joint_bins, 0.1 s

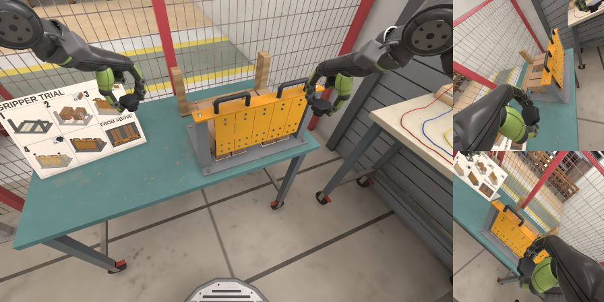R joints 87 60 -64 110 83 -78 20, 486 -223 394, 0 -1 -100, 87 50 0, 38, tips 15 19 124, 24 71 126, 6 73 125, -10 43 56, -22 42 51. L joints 108 62 -89 109 91 -67 19, 488 225 405, 1 0 -100, -87 50 -1, 39, tips 15 -19 124, 24 -72 125, 6 -73 125, -10 -43 56, -22 -42 51. Torso joints 459. Base. Head 0 50. Camera 100 -1 684, 64 0 -77, 0 -100 0

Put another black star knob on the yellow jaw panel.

128 128 128 128 128 128 128 60 128 128 128 128 128 128 128 128 128 128 128 128 128 128 128 128 128 128 128 128 128 128 64 128 128 128 128 128 128 128 128 128 128 128 128 128 128 128 128 138 106 134 128 128
